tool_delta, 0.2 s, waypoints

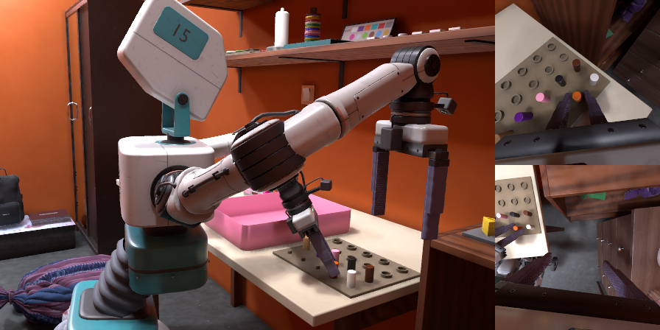R 271 216 721, 0 100 0, 30 0 -95, 128. L 219 429 1009, 50 86 -6, -13 0 -99, 35. Base. Camera 463, 0 17 98, 100 -2 0

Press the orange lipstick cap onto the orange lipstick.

R500500500 L501499500500500500465 B500500500
